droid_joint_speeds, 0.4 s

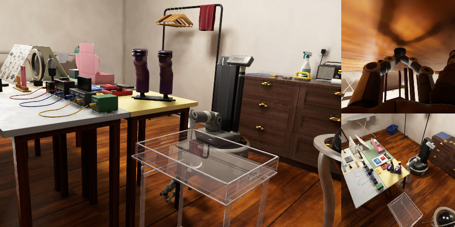R joints -12 73 35 83 -121 85 30, 684 219 52, 49 -50 -72, 74 67 4, 0, tips 0 -6 174, 30 126 156, 0 16 177, -30 126 155. Torso joints 63. Base. Camera 1716 1571 1017, -59 -77 -23, -80 59 6

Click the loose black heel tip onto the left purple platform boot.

[0.00, -0.01, 0.00, 0.01, 0.00, 0.00, 0.01, 1.00, 0.000, 0.000, 0.000, 0.000, 0.000, 0.000, 0.000, 0.000, 0.000, 0.000, 0.000, 0.000, 0.000, 0.000, 0.000, 0.000]
